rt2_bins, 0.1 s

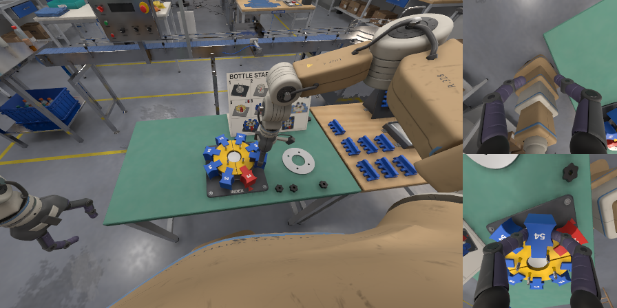R 379 -234 115, 1 1 -100, -85 53 -1, 32, tips 0 -25 145, 0 23 146. L 289 347 153, 0 0 -100, 83 -56 0, 47, tips 0 32 146, 0 -32 146. Base. Head -17 54. Camera 87 -21 619, 55 -17 -81, -30 -95 0

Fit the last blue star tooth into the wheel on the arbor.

0 128 128 121 128 128 128 221 128 128 128 128 128 128 128 128 128 128 128 128 159 128 128 128 128 128 128 128 128 128 128 128
